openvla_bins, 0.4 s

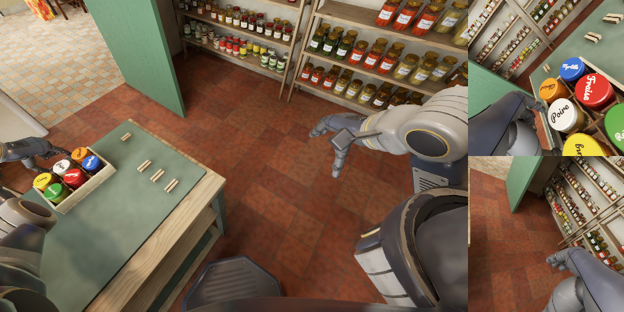R 215 -10 465, 0 56 83, -18 -81 55, 96, tips 15 -12 123, 21 106 124, 4 106 125, -13 107 122, -28 104 102. L -609 25 669, -8 50 86, -58 68 -45, 41, tips 15 -14 125, 15 -96 126, 6 -44 66, -10 -41 60, -21 -40 54. Base. Camera 1428, 0 -56 -83

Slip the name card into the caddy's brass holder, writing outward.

128 128 128 128 128 128 255 128 128 128 128 128 128 128 128 128 128 128 128 128 128 128 128 128 128 128 128 128 101 128 132 128 128 126 128 128 128 128 128 128 128 128 128 128 128 128 128
